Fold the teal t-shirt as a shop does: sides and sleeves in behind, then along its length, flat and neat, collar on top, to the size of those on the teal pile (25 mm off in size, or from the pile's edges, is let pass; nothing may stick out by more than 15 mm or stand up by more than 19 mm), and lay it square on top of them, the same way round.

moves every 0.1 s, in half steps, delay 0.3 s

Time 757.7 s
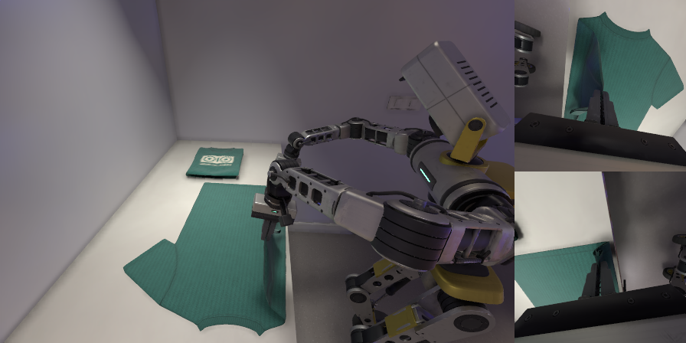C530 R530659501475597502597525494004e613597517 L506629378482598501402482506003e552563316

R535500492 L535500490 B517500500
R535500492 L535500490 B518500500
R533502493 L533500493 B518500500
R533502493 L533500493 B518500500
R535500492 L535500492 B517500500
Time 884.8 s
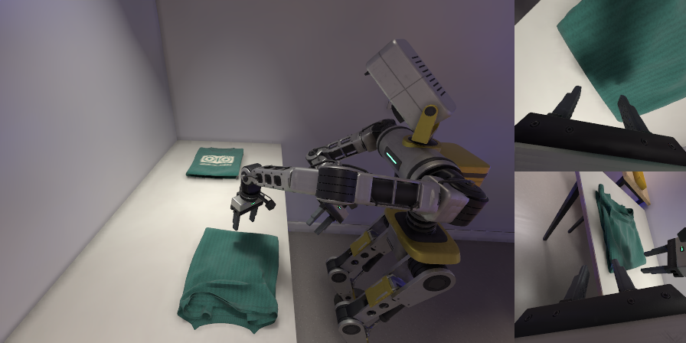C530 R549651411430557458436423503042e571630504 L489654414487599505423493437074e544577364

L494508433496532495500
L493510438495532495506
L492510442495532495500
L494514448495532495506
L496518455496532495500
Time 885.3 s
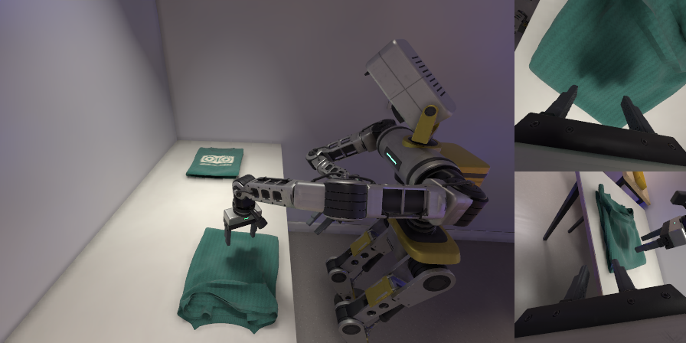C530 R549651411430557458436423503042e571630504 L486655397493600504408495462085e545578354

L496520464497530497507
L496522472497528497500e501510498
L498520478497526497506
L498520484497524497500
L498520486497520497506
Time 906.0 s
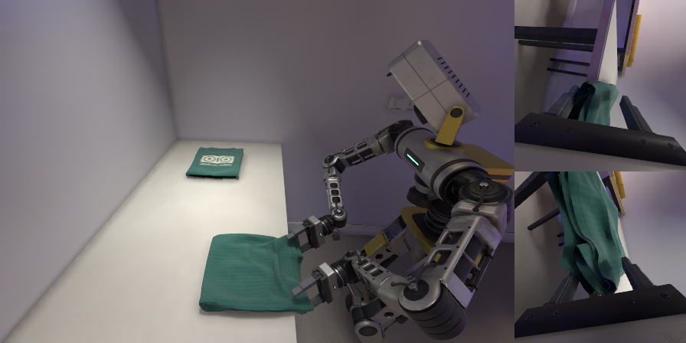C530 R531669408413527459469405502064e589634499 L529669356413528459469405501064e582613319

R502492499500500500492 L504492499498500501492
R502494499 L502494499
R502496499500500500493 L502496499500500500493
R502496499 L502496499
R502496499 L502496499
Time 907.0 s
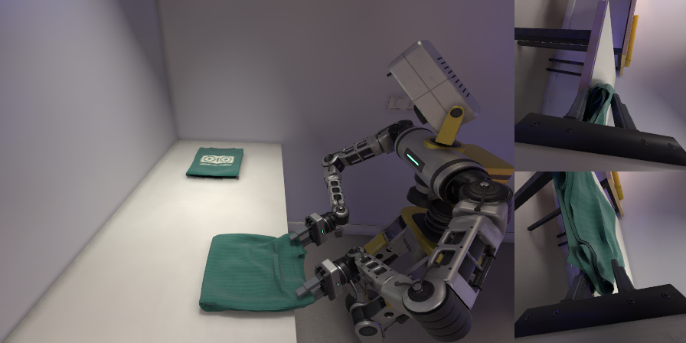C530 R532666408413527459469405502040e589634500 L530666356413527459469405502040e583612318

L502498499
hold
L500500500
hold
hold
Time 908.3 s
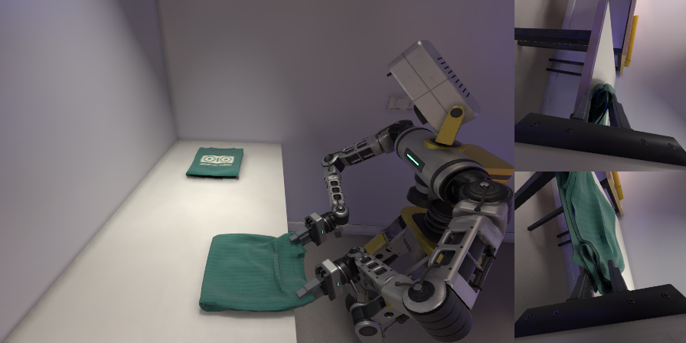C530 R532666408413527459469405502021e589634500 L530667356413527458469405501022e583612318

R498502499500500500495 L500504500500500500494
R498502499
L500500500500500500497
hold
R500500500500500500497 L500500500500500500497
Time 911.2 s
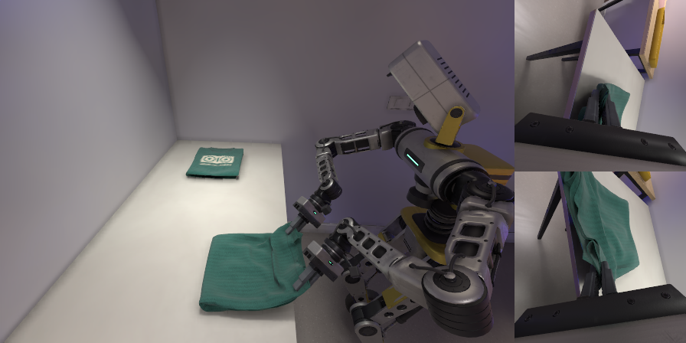C530 R527654408435564459430429501007e577612501 L528654356435564459430429501007e583595313

R491456498501500475500 L489456499500498477500
R489454499500500477500 L489454499500498477500
R490452501500500479500 L489452499500500479500
R489450499499500482500 L489450499501500481500
R491452498500500484500 L489452499500500484500
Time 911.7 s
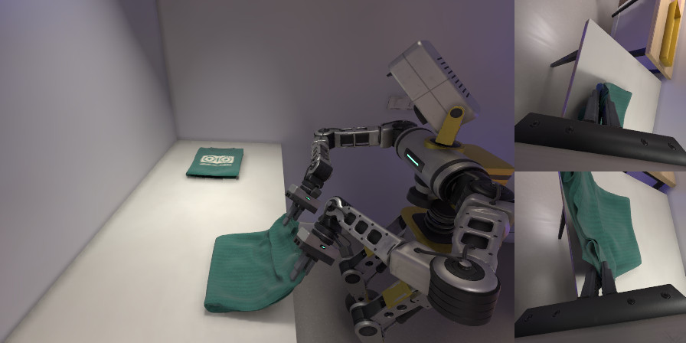C530 R524641408452578459415448501007e573601499 L524641356452578459415448501007e581589314

R494470500501500487500 L494470500499500488500
L498490501
R500500500
hold
hold
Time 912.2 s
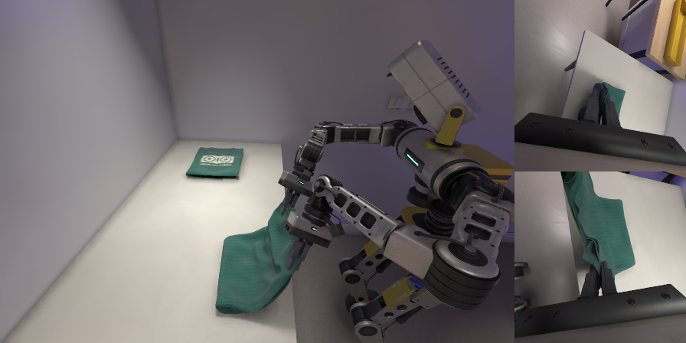C530 R522632408462583459409459501007e572596496 L522632356462583459409459502007e579584316

hold
hold
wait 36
R496478501498502494500 L498476501500500494500e497482505
R494454500499502488500 L494454500501500487500e494470510
R494444500500500485500e493460481 L492444500500500485500
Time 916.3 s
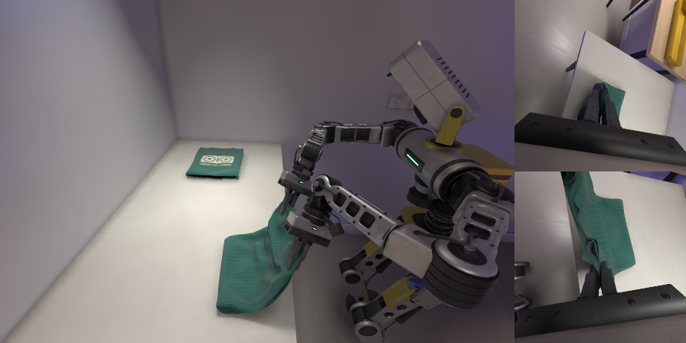C530 R523632408462583459409459501007e572596496 L522632356463583459409459501007e579584316

R494448500500500484500 L494448500500500484500
R492446500500500485500 L494448500500500485500
R494448500500500485500 L493448498500500485500e496460516
R495448497499500488500 L495448497501500487500e499450517
R495450497499500488500 L496450499499500488500e499452519
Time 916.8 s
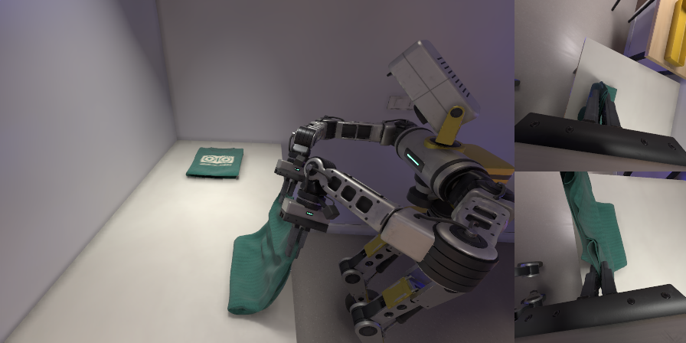C530 R520617408474587459404472502007e570588492 L520617356474587459404472501007e577577320

R495452497501500489500 L496452499499500488500e501458518
R496454499501500489500 L495454497499500490500e500460521
R498456499499500490500 L497456497499500490500e505460517
R498458499500500492500 L497458497500500492500e503460520
R498462499500500492500 L498460499500500492500e505462519
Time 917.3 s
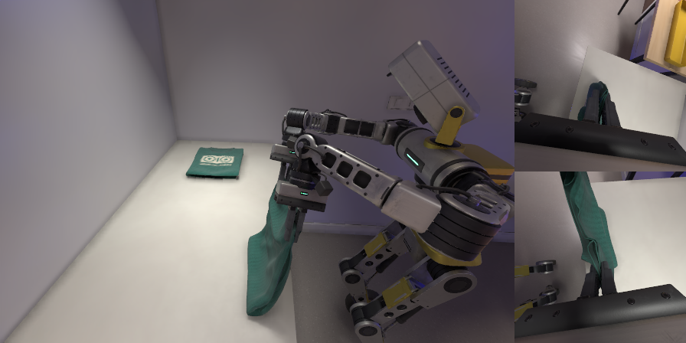C530 R519604407483590459402482502007e570580485 L519604355483590459402482502007e577565325

R499464496500500492500 L499464498500500492500e505464519
R501466498500502494500 L499466498500502494500e507466519
R504468499501502496500 L497468497500502494500e509470516
R504470499501504496500 L498470499498502494500e507474517
R503472497498504494500 L498472499499504496500e504480513
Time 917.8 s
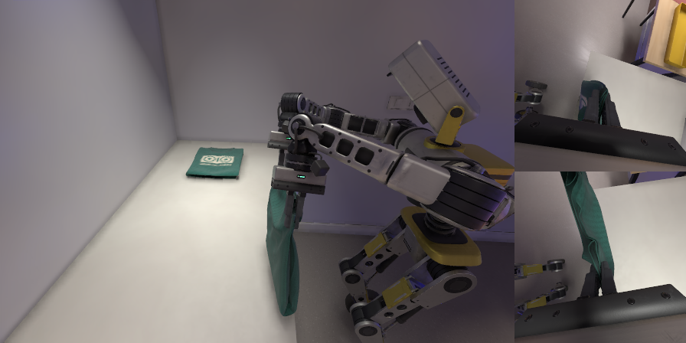C530 R519594407489590459401489503007e570573479 L519594354489591459401489502007e578555330

R506476498498504494500 L499476498501504496500e505484511
R506480498501504496500 L499478498501504496500e505484511
R506482498501504498500 L498482501499504496500e503488510
R504484499 L498486499
R502490499499502498500 L499492498499502498500
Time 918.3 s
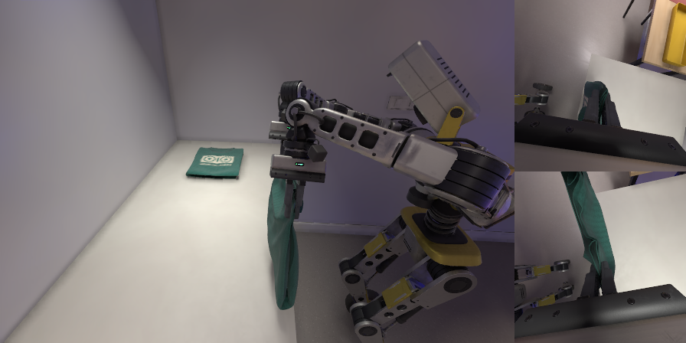C530 R520588406492591459400493506007e571569475 L518588354492591460400493505007e580549333

L500496500
hold
hold
hold
hold
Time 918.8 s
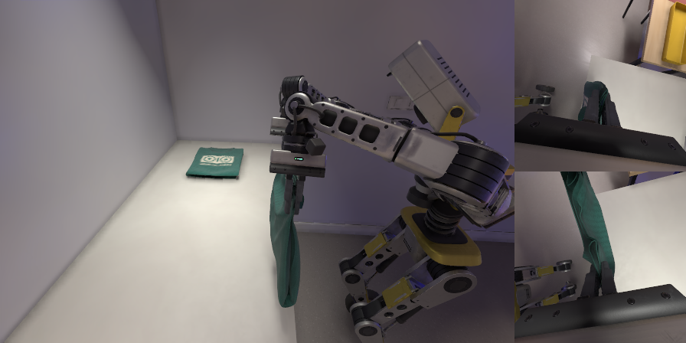C530 R521586406492591459400494507007e572567474 L518586354492591459400494507007e580548334

hold
hold
hold
hold
hold
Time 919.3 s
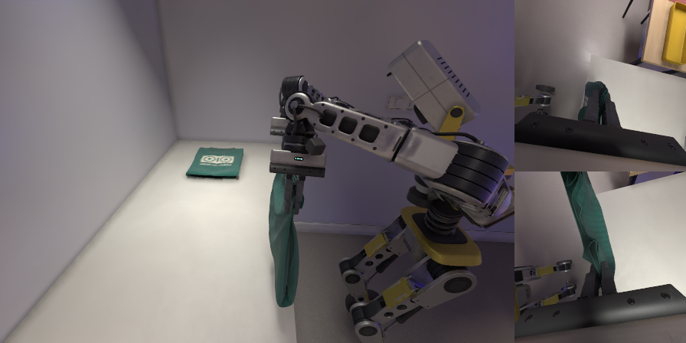C530 R521586406492591459400494507007e572567474 L518586354492591459400494507007e580548334

hold
hold
hold
hold
hold
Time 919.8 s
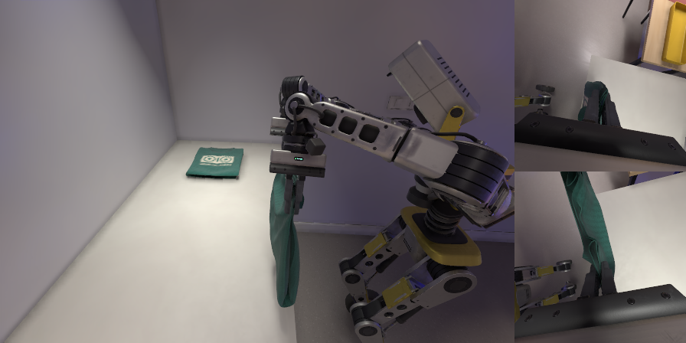C530 R521586406492591459400494507007e572567474 L518586354492591459400494507007e580548334

hold
hold
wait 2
R504500499499504498500 L498498499499504498500
R509498495499506498500 L493498498499508498500
R511498495499510498500 L491498498499512498500
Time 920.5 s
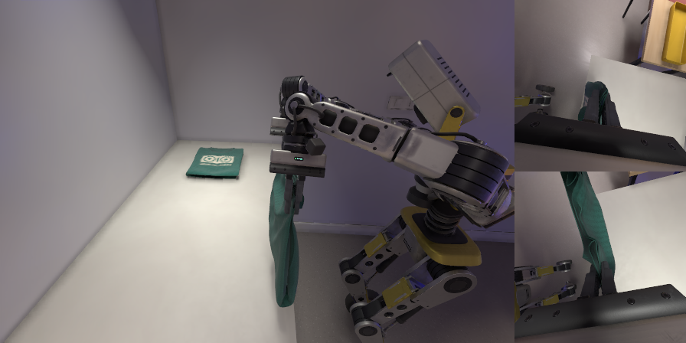C530 R521586406492591459400494507007e572567474 L518586354492591459400494507007e580548334

R513496496499514496500 L489498499499514496500
R517496495499516496500 L487498497499516496500
R518496491499518496500 L485498498497518497500
R520496490499520496500 L484496496497520497500
R522494490498522494500 L483496499499522496500
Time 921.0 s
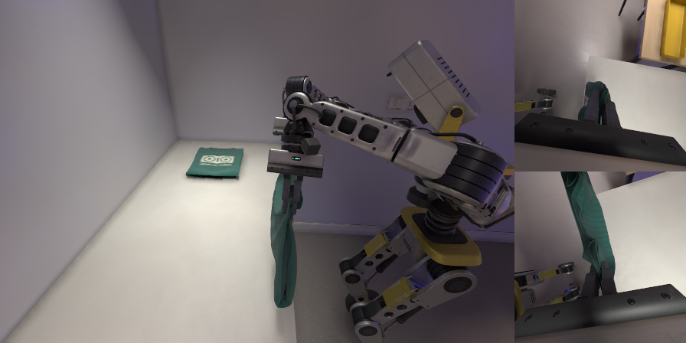C530 R524586405490591459402497518007e572568477 L515586353490591460402497518007e579549335

R521494488496524495500 L483496499499524496500
R523494485496524495500 L482496501496526495500
R524492483496526495500 L482496501496526495500
R526492480496526495500 L480496502496528495500
R527494478496528495500 L482496501497528497500
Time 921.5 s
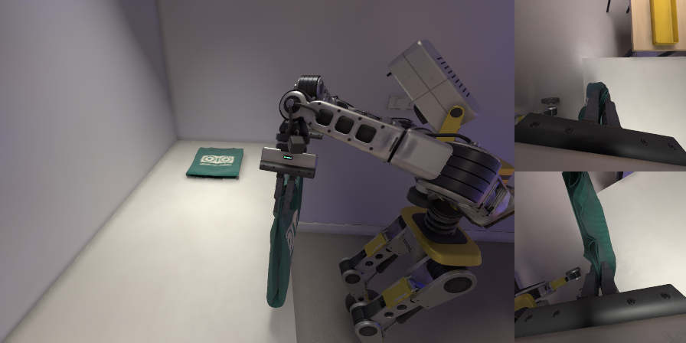C530 R530584402485590460407501538007e572567478 L511585353485591460407501538007e578550336

R525494478496528495500e507482496 L483496505497528497500e500496506
R525492478497528497500e507480494 L483496505495528497500e500496508
R523492479497528497500 L481496507495530497500e498498507
R522492475495528495500 L484496509495528495500
R520494474495528495500 L484496509495528495500
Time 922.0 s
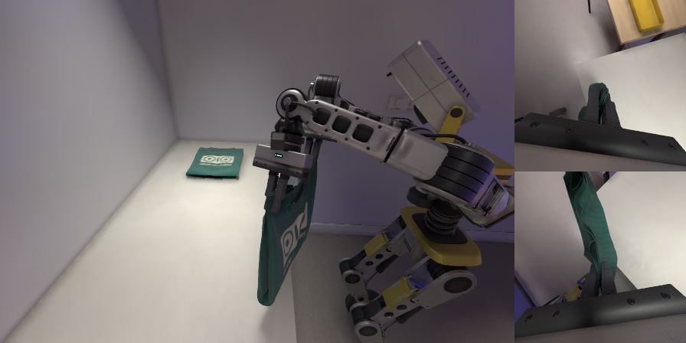C530 R536583396479590462420506560007e573564477 L506584354479590462420506560007e577550337

R520494474495526497500 L486496508495528497500
R518494476495526497500 L488496508496526499500
R516494477495524497500 L490496509496524499500
R514494477495522497500 L490498509497522497500
R513494480495522497500 L492498508497520497500
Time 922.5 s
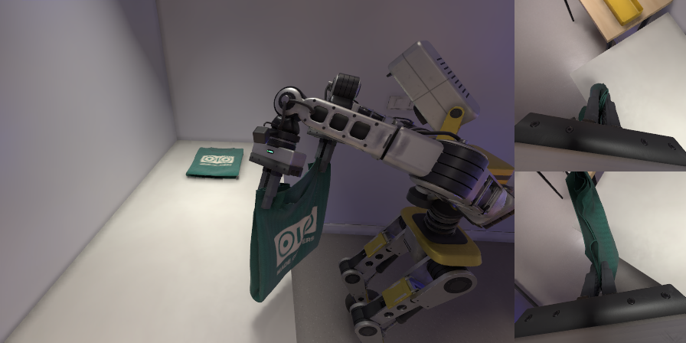C530 R542581389472589464438512578007e574560473 L502583356472589464439512578007e577550338

R511496480498520499500 L492498508496520499500
R510496483498516499500 L494496510496518499500
R508496483498514499500 L496498507498516499500
R506496486496514499500 L495498505498512499500
R505496488498510501500 L497498503498510501500
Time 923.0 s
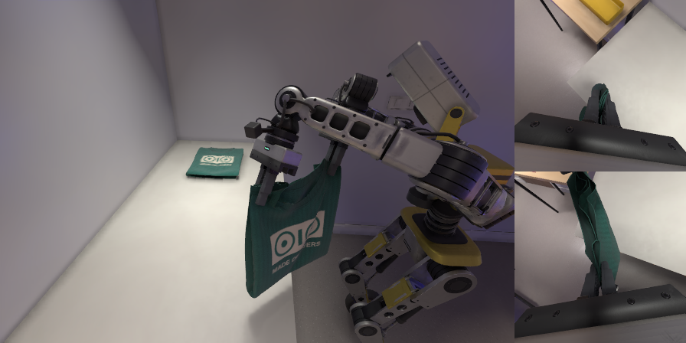C530 R545580384468589467454516587007e576558467 L499582359467588467454516588007e576550338

R503498495498506501500
L501498502500502500500
R500500500500500500500 L501500502
hold
hold
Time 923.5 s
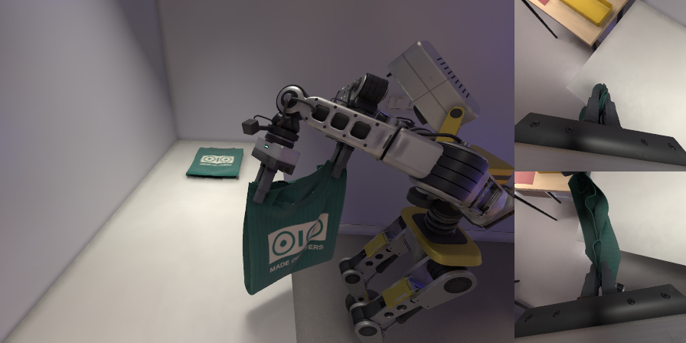C530 R546579381465588468461518590007e577557465 L499582359465588468461517590007e576550338

hold
hold
hold
hold
hold
hold
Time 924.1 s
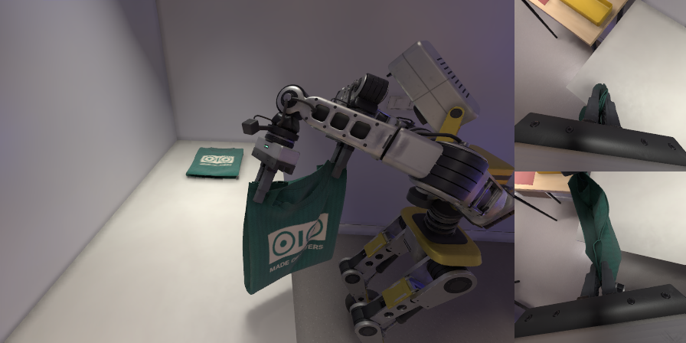C530 R546579381465588468461517590007e577557465 L499582360465588468461517590007e576550338

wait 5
R501498502 L499500498
R502498501 L499500496
R504498501 L497500497
R504498501 L496500499
R503498503 L496500499
R505500503
R504500501 L498498499
R502500501501500498500 L498498499
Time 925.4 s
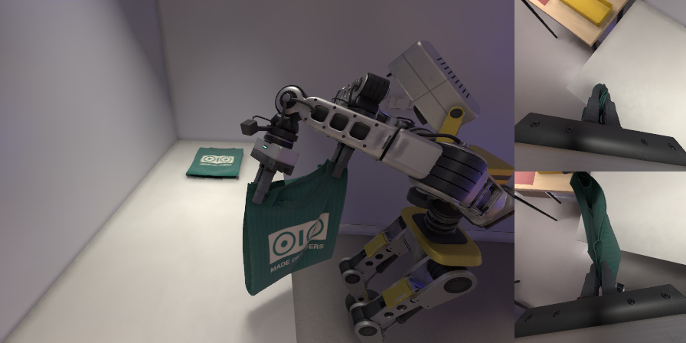C530 R547579382465588468461517590007e577556466 L498582359465588468461517590007e576551338

hold
hold
L500500500
hold
hold
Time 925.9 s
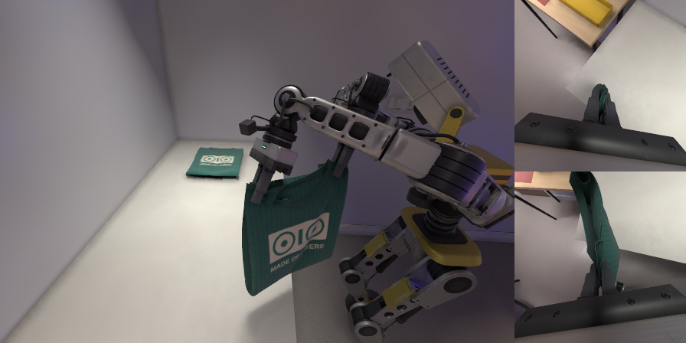C530 R547579382466589469461517590007e577556466 L498582359465588468461517590007e576551339

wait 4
B500500497
B500500491
B500500483
B500500474
R501498502500502500500 L499500502 B500500465
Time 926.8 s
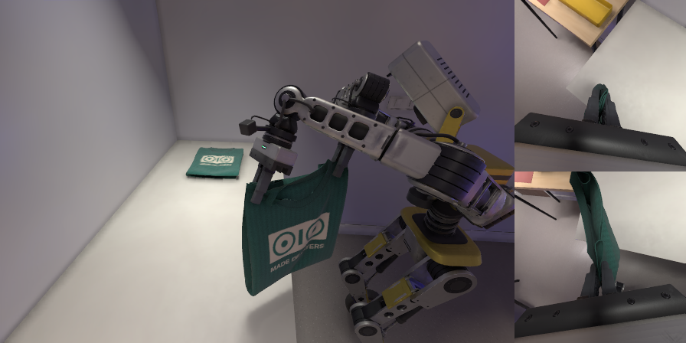C530 R547579383466589469462517591007e577556466 L497582360465588469462517591007e575551339

B500500458
B500500451
L501498502500502500500 B500500444
B500500438
R501500502 B500500432
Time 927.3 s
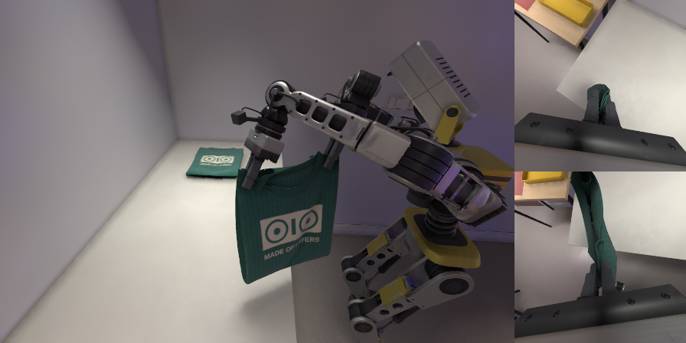C530 R543579395462589473473517595007e584556476 L491582379462588473473517595007e565551351

L499500502 B500500428
B500500424
B500500421
B500500418
B500500417
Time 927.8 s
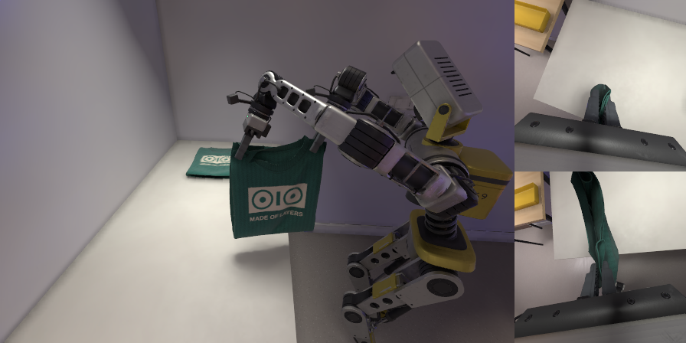C530 R540579426456589485501517599007e601556491 L485582425456588485500517599007e550551375

B500500416
B500500417
B500500418
B500500420
B500500423
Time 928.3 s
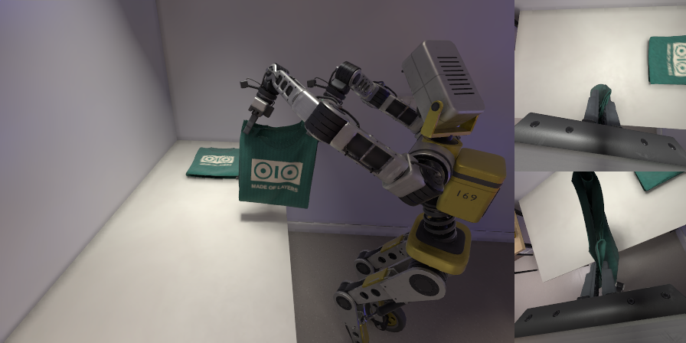C530 R547579460454589499531517594007e625556503 L495582476453588499531517594007e541551409

B500500427
B500500431
B500500436
B500500443
L499500498 B500500450
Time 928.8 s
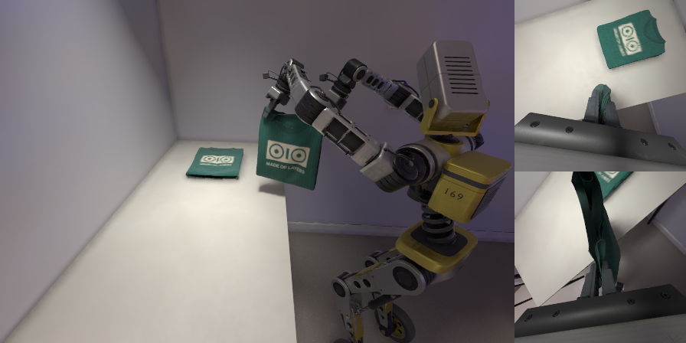C530 R563579488455589512556517581007e649556507 L516582517455588512556517581007e542551440

B500500456
B500500464
B500500472
R499500498 L498498499 B500500480
B500500488
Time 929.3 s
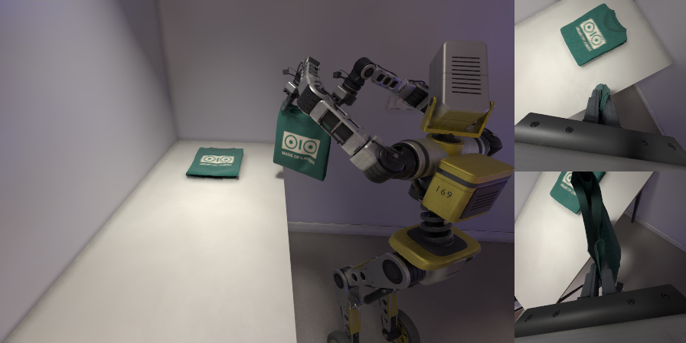C530 R576579502458589520569517570007e665556506 L536582540458588520569517570007e547551460

R498500499 L497500497 B501500497
L498500499500500500500 B506500505
B514501513
R501500502 B523501520
B532501526
